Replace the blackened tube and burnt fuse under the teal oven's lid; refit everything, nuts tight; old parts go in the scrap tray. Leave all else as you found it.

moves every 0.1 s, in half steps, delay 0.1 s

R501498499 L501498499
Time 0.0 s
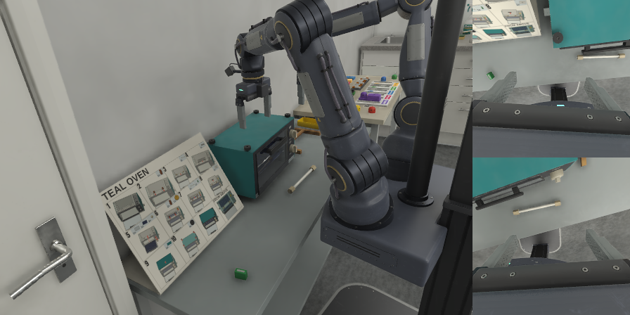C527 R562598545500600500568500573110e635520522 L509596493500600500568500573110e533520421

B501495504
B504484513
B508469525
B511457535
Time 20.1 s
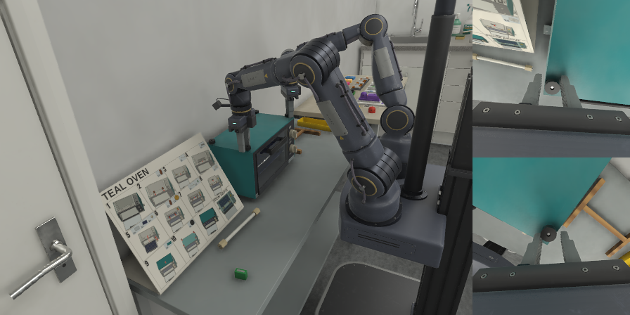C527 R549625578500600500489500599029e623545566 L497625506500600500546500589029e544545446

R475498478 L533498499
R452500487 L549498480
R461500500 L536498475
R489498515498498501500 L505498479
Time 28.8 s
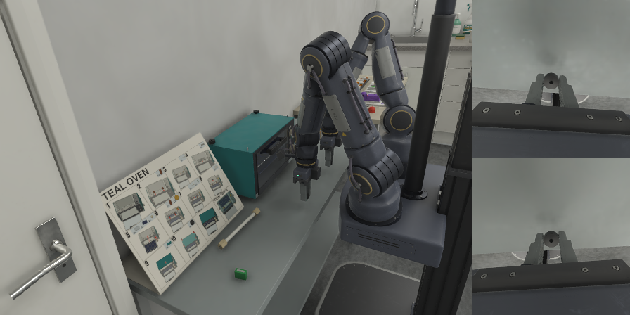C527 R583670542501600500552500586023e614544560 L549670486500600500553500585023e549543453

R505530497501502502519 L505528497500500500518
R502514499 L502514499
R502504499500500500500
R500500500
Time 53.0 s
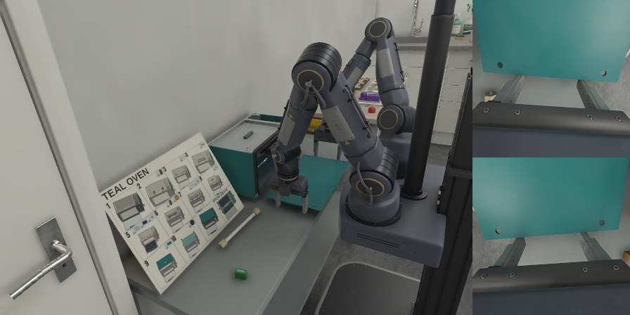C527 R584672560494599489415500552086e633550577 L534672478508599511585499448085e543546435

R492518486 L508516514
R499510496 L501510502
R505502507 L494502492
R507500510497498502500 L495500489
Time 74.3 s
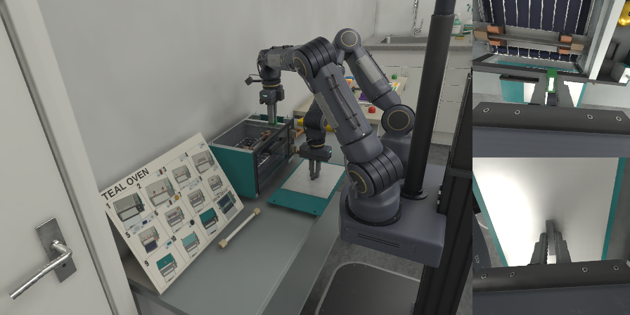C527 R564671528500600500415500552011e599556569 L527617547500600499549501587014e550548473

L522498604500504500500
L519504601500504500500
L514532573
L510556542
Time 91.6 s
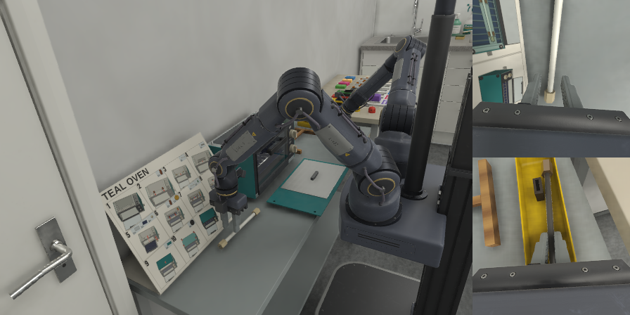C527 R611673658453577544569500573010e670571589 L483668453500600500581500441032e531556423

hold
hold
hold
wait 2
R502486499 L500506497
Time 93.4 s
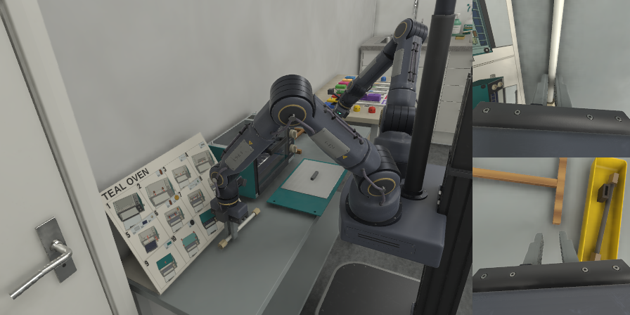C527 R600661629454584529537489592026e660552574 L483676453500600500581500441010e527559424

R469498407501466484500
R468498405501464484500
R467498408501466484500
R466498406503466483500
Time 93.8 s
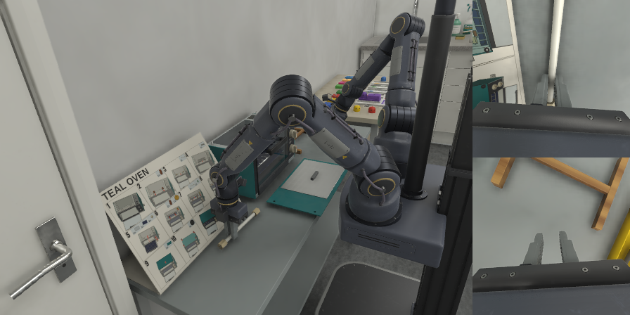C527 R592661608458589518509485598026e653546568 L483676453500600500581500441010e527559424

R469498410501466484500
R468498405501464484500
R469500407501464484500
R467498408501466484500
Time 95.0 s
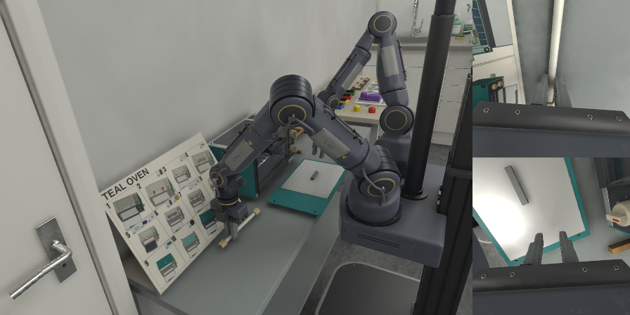C527 R570660545490599500429492570026e623544565 L483676453500600500581500441010e527559424

R477500428501472487500
R482502442500476490500
R487506458500482493500
R493514473499490496500
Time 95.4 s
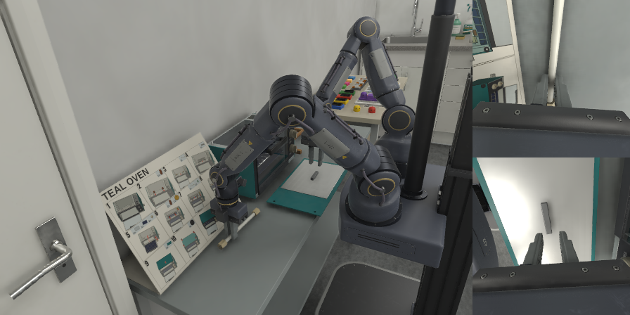C527 R565661532498600500417498556026e612547564 L483676453500600500581500441010e527559424

R497520485
R498514494
hold
hold
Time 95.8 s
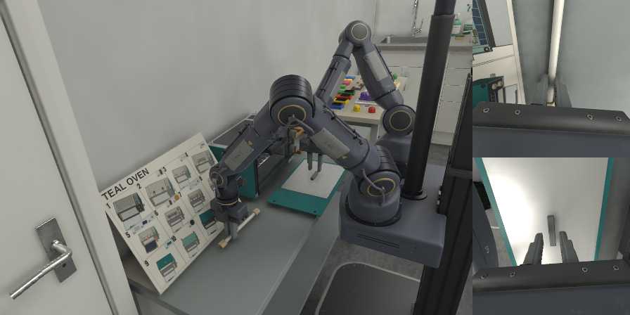C527 R564664527500600500415500552026e605549563 L483676453500600500581500441010e527559424

hold
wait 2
R502498503 L501498502
hold
hold
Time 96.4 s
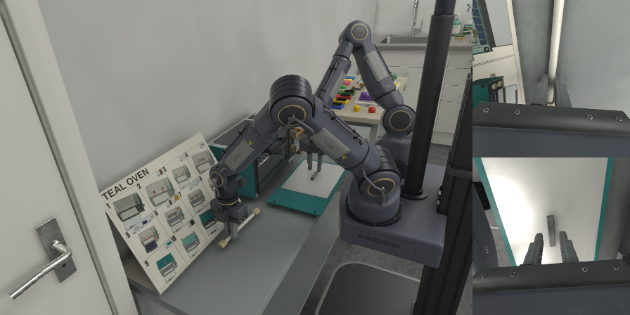C527 R564664528500600500415500552026e606549563 L483676453500600500581500441010e527559424

hold
R503506500 L503486500
R502514499500498500500 L504470502
R502524499 L506446505
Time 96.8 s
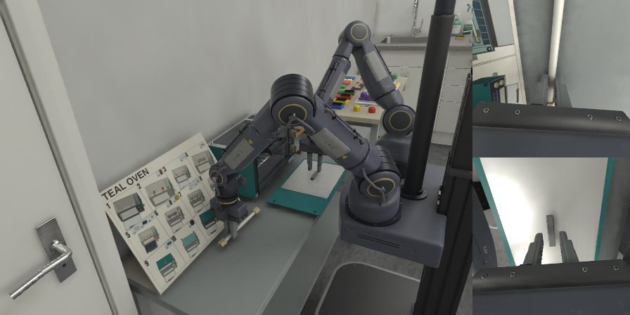C527 R564665528500600500415500552026e604550563 L483673453500600500581500441010e529558423

R501532502 L510424510
R503528500 L513408518
R503518500500500500475 L516402523500498500500
R502508499 L520400525
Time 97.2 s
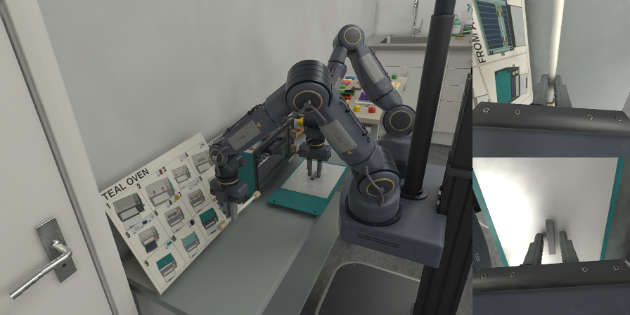C527 R564671528500600500414500552026e600552563 L485657456500600500581500441010e537552423

L520398525500498500500
L519398531500496500500
L520402535
L523412550
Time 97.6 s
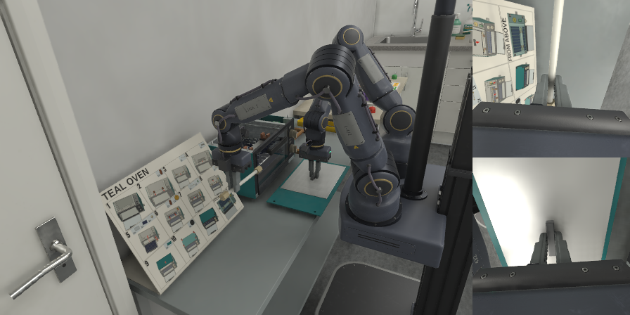C527 R564672528500600500414500552012e599552563 L489635462499600500582501443010e548545422

L522424563499498498500
L523442579
L524460590502496499500
L524476598
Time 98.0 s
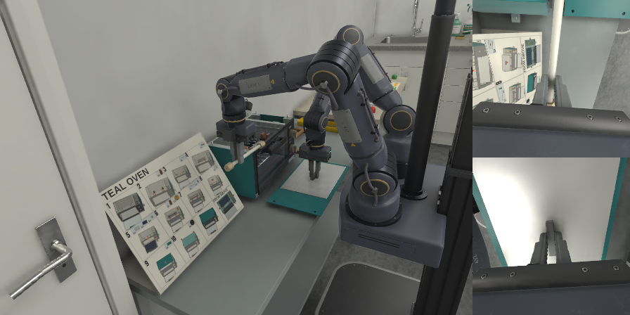C527 R564672528500600500414500552011e599552563 L494620478500600500583500444010e550543425

L523490599500498500500
L522496604
L523500603500498500500
L523500603e462522561
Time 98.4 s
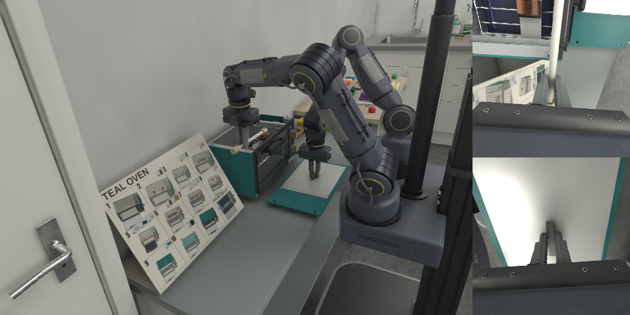C527 R564672528500600500414500552011e599552563 L498618500500600499584500446010e543546434

L522498602503498500500e464524564
L522500604503496500500
L522508597
L515532567
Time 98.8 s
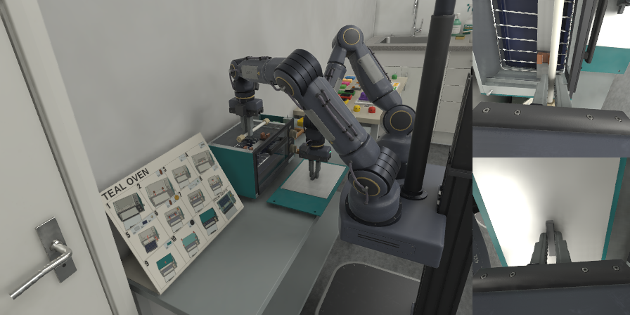C527 R564672528500600500414500552011e599552563 L503619523500600500585500447010e535550449

L510554535
L504552512
L501534502
L500516497
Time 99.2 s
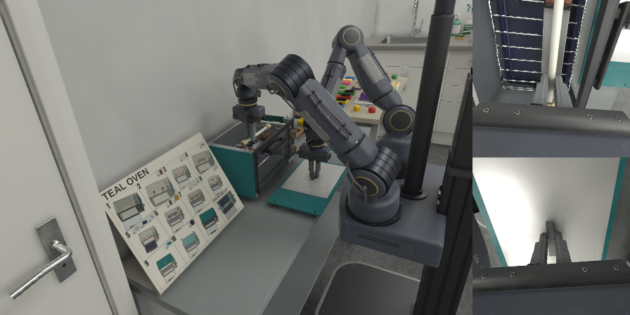C527 R564672528500600500414500552011e599552563 L504629530500600500585500447010e532555458

hold
L502498499
hold
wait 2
L502500499508500511500
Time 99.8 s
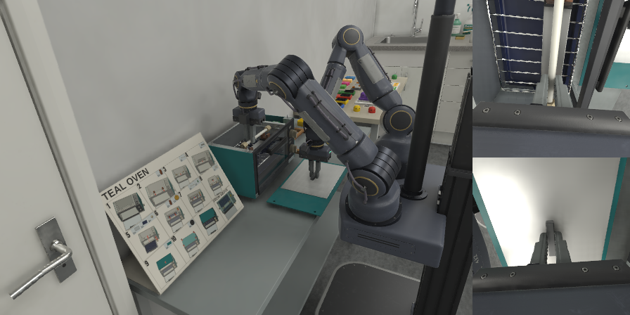C527 R564672528500600500414500552011e599552563 L504630530500600500585500447010e532555458

L500504500516500526500
L500502500519498531500
L500502500519498531500
L502502499518500529500
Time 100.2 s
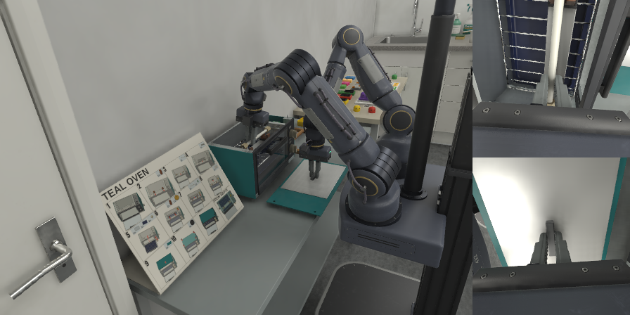C527 R564672528500600500414500552011e599552563 L504631530482598511584522450010e538549451

L502502499518500529500
L500500500521500530500
L501502502519500528500
L503510500511500516500
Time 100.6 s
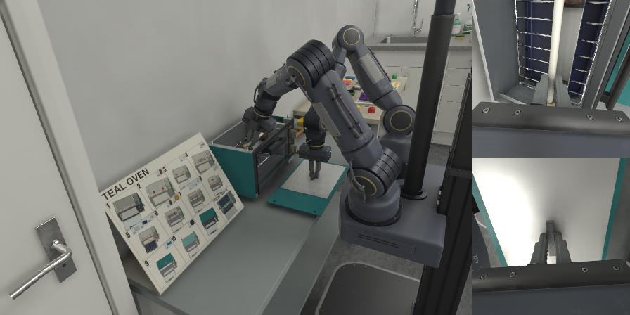C527 R564672528500600500414500552011e599552563 L503632530463590523577544454010e543545448

L504518499
L502522499
L500524497
L499526496497500502500
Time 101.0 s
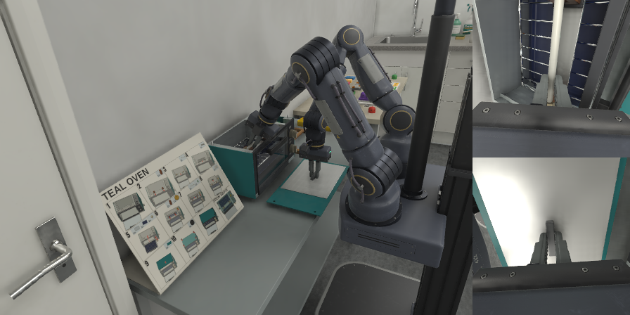C527 R564672528500600500414500552011e599552563 L504635530457586529574551456010e545544449

L500528497
L502530496
L501528494494498495500
L501530494487498485500
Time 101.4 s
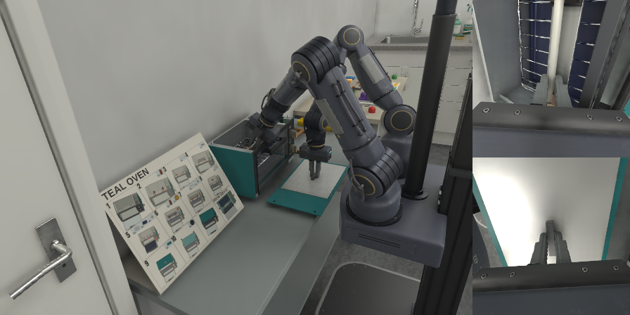C527 R564672528500600500414500552011e599552563 L504636531454584529572554456010e545544450

L501530494482498474500
L501530494478500469500
L501528494477500467500
L504524495480500468500
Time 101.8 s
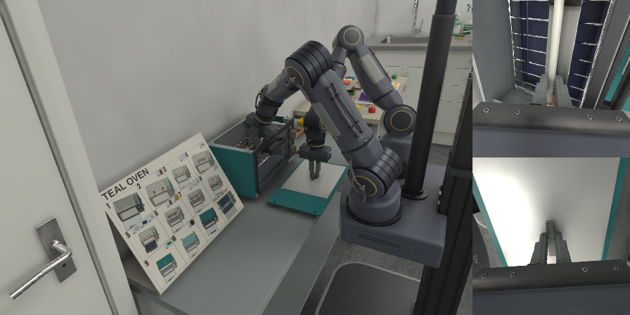C527 R564672528500600500414500552011e599552563 L504637530466592521578540452010e541547451

L504522495480500468500
L504518495479500471500
L504514495481500472500
L505502497487500482500
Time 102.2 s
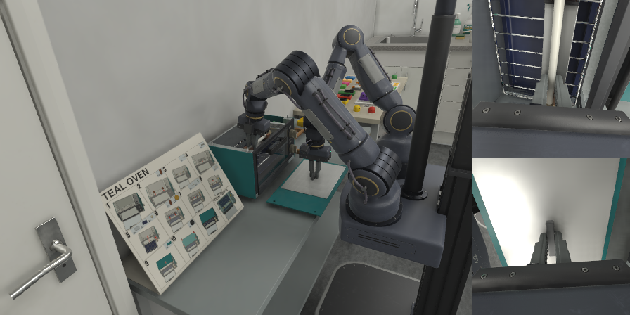C527 R564672528500600500414500552011e599552563 L504638530488599508584515448010e534553456

L505492497
L503490498
hold
hold
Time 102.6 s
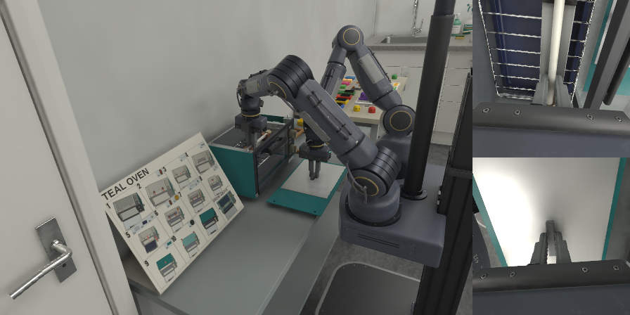C527 R564672528500600500414500552011e599552563 L504637530495600502585505448010e532555458

hold
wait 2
L500498497
hold
hold
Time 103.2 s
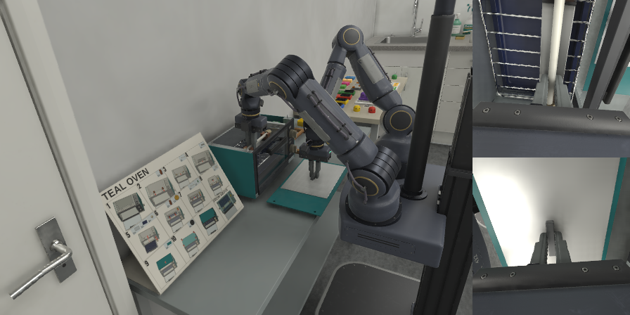C527 R564672528500600500414500552011e599552563 L504637530496600502585505448010e532555458

hold
L500500497500500500510
L500500497500500500508
hold
hold
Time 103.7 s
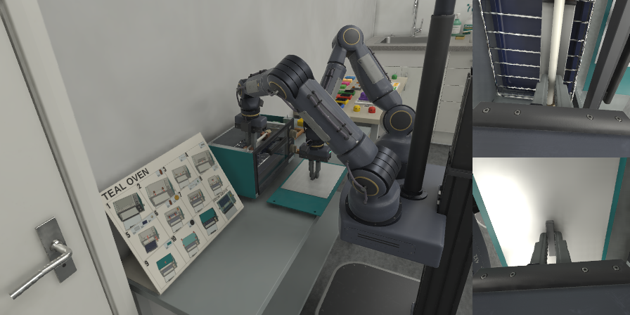C527 R564672528500600500414500552011e599552563 L504637530496600502585505448012e532555458

hold
L503498500
L503486500
L503466500
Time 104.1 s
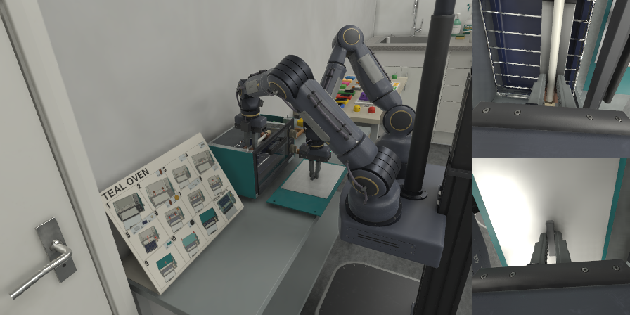C527 R564672528500600500414500552011e599552563 L504637529496600502585505448018e532555458

L502458499499500498500
L500464497495500493500
L500480497494500492500
L502492499
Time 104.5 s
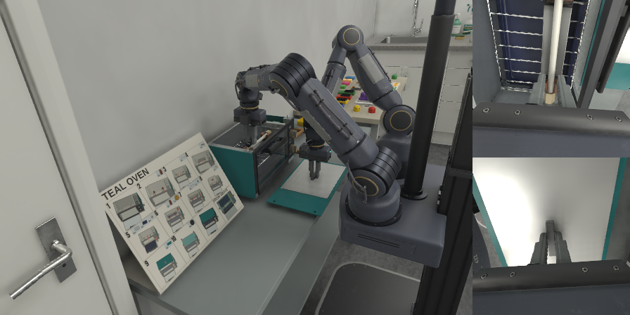C527 R564672528500600500414500552011e599552563 L504630529498600501585502448018e533554457

hold
hold
L502498499500500500482
hold
hold
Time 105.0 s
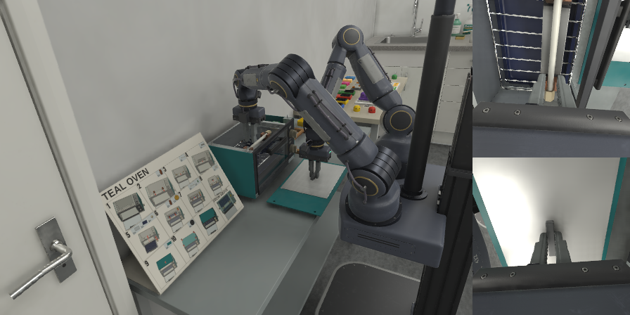C527 R564672528500600500414500552011e599552563 L504629529500600499585500448018e532554458

hold
hold
hold
L502504499
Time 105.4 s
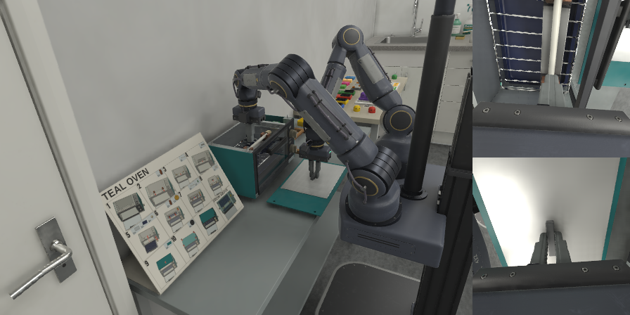C527 R564672528500600500414500552011e599552563 L504629529500600499585500448000e532554458

L502512499
L502520499
L502522499
L502520499
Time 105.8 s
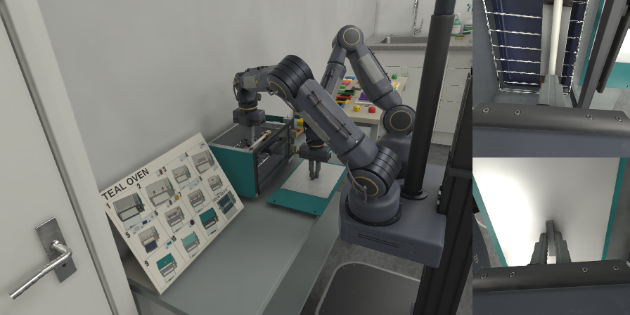C527 R564672528500600500414500552011e599552563 L504633529500600499585500448000e532555459

L502520499
L502522499
L502530499
L503536498
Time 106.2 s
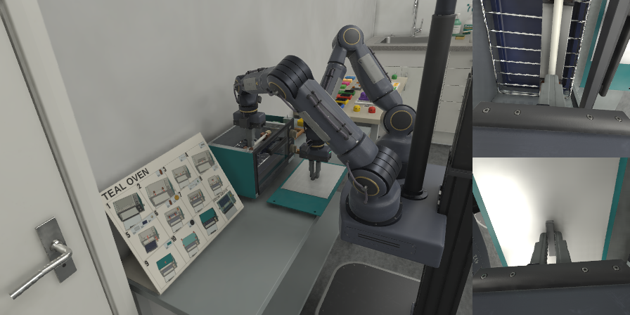C527 R564672528500600500414500552011e599552563 L504634529499600500585501448000e531555459

hold
L503526498
L503510498
L503494498499500498524
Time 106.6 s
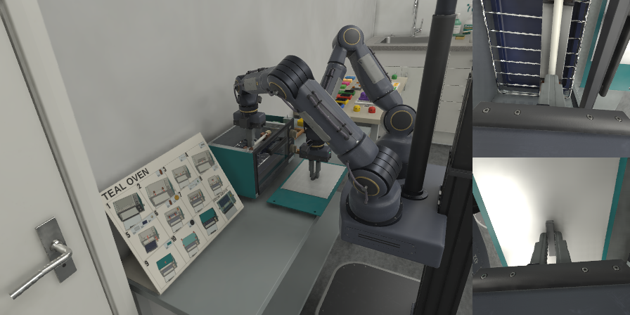C527 R564672528500600500414500552011e599552563 L504634529499600500585501448000e531555459

L503482498
L502478499
L503486500
hold
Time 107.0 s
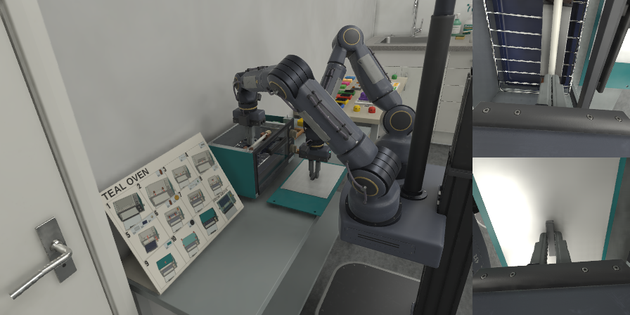C527 R564672528500600500414500552011e599552563 L504631529500600500585500448007e532555458

hold
hold
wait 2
R502486499 L502488499
R502470499 L502474496
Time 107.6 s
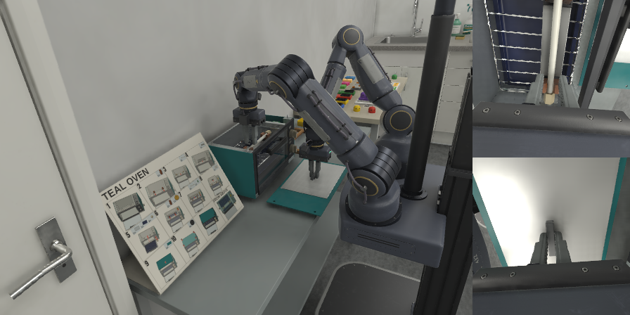C527 R564671528500600500414500552011e600552563 L504630529500600500585500448024e532555458

R500446500 L502452489
R500422500 L501438477500500500503
R502404499 L499454447
R502396499 L498478413
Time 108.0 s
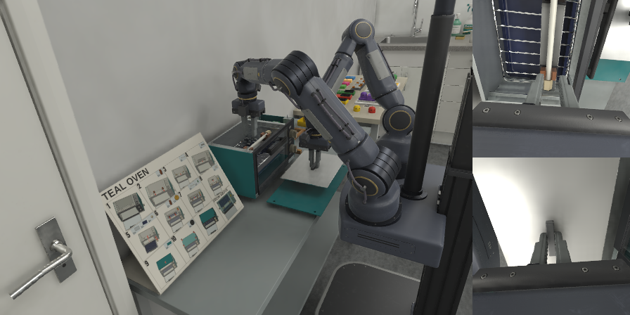C527 R564658528500600500414500552011e608548563 L504620526500600500585500448024e534552455

R502396499 L498494399
R499394498 L498498396
R490394502 L499498398
R477400506 L499498401
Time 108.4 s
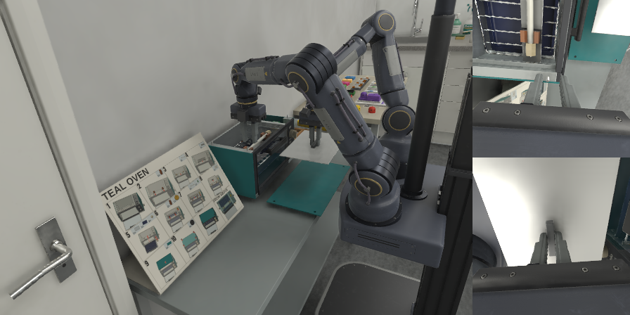C527 R563631528500600500414500552011e627541560 L503619501500600500585500448027e544545435

R456416511 L499498401
R434430517 L499498401
R416454522e433520515 L497498409
R403476526 L498498421
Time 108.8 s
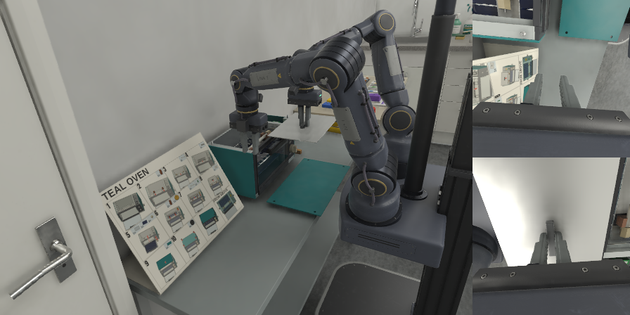C527 R552617531500600500414501552011e624542561 L503619482500600500585500448027e552542426

R400492528 L500498444
R400496528 L500498466
R400500528 L501498484
R402500527
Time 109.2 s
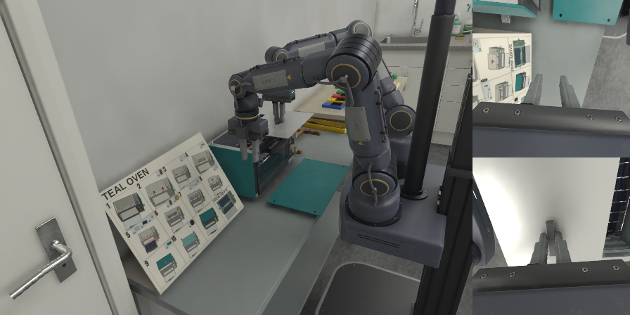C527 R530615537501600499414501552011e605549563 L502618471500600500585500448027e559541421

R399500527
R402502527
R423520522
R447538515
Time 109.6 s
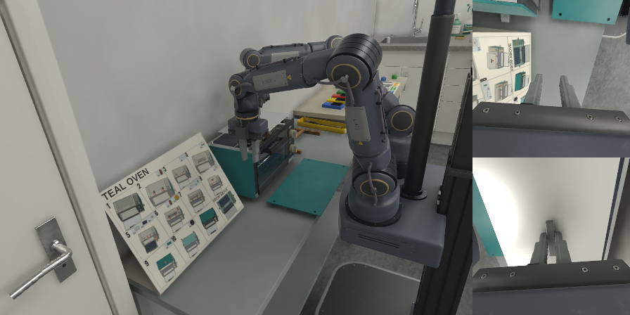C527 R506617543501600499414501552011e583562558 L502619471500600500585500448027e559541421

R476538507
R494528502501500502500
R502514499
hold
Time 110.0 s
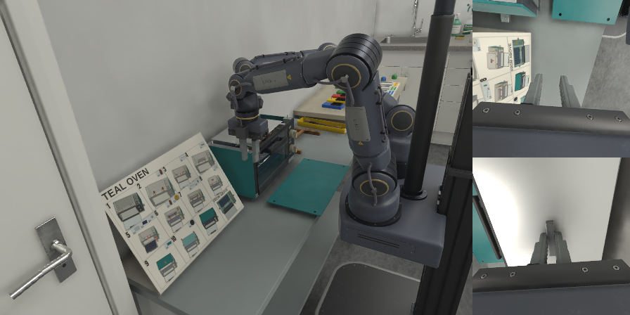C527 R503624544500600500414500552011e580565558 L502618471500600500585500448027e559541421

hold
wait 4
L504498502
hold
hold
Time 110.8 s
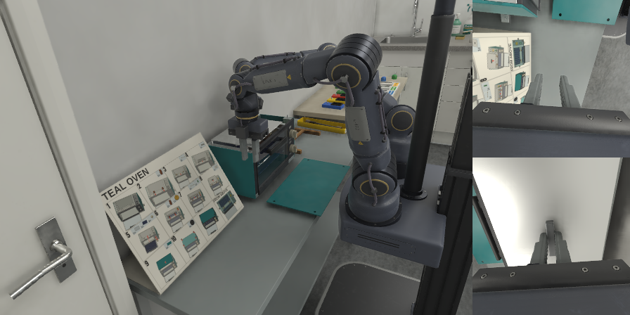C527 R503624544500600500414500552011e580565558 L502618471500600500585500448027e559541421

hold
R501502502
R502506503
R502514503
R503518500
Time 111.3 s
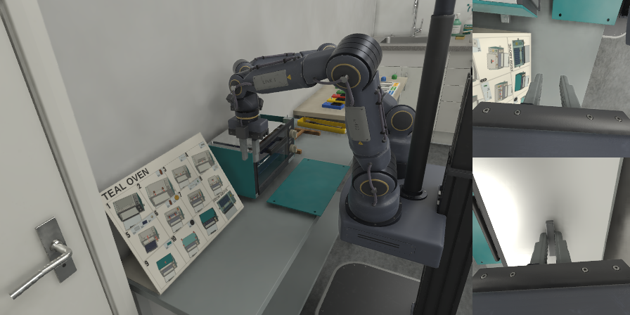C527 R502625545500600500414500552011e580565558 L502618471500600500585500448027e559541421

R504522499
R502522499
R500516497
hold
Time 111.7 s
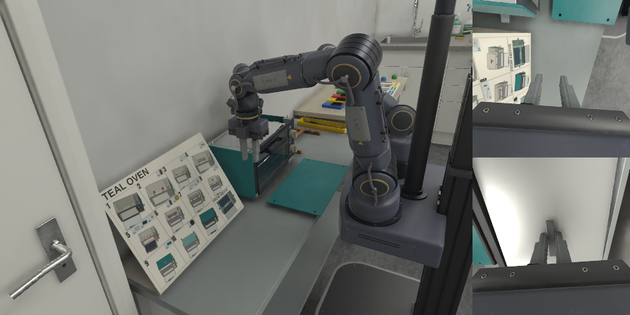C527 R503628545501600502414500552012e579566558 L503618471500600500585500448027e559541421

hold
R500500500
R502490499
R502478499
R503470500
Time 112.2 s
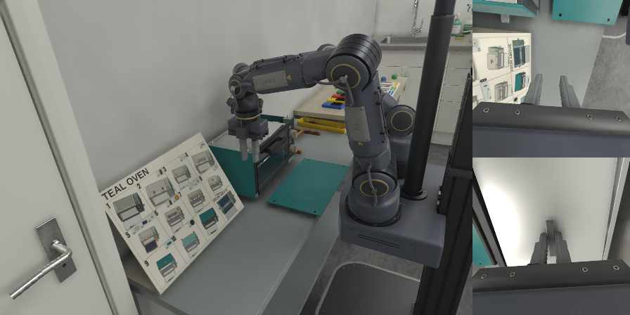C527 R502627545501600500414500552011e579566559 L502619471500600500585500448027e559541421

R503478500
hold
R503498500
hold
hold
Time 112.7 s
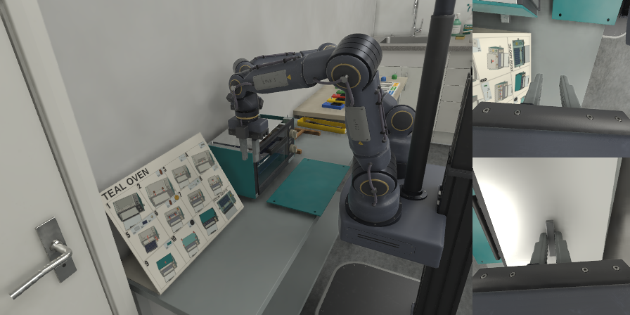C527 R502624545500600500414500552011e580565558 L502618471500600500585500448027e559541421

R502502499501502502500
R502506499
R504512499
R503518500
R503522500
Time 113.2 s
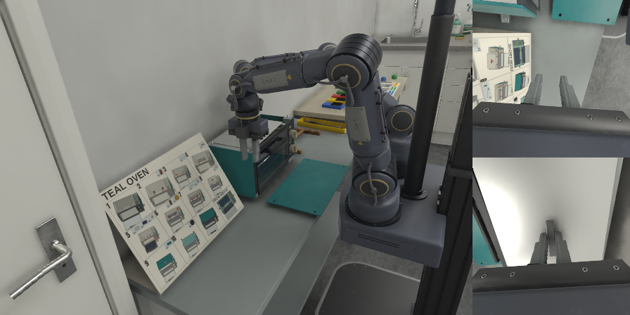C527 R503626544500600501415499552011e580565558 L502618471500600500585500448027e559541421

R503520500
R503510500
R503504500
hold
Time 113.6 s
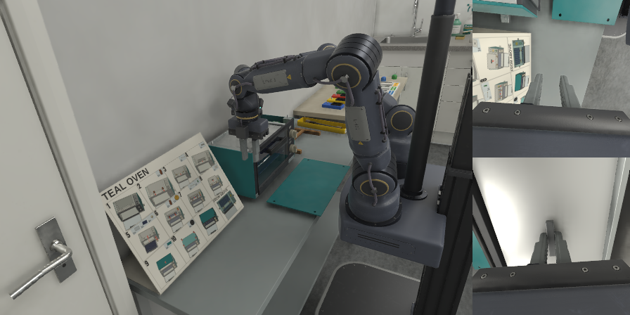C527 R502629544499600499415500552011e580566560 L502618471500600500585500448027e559541421

hold
R503502500502500499515
hold
hold
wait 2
